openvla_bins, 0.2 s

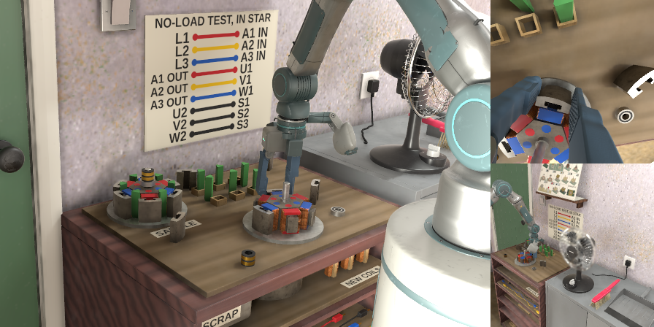R 91 63 1455, -6 94 34, 97 -2 22, 47. Camera 604, 6 -94 -34

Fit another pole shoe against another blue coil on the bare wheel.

128 128 128 128 128 128 176
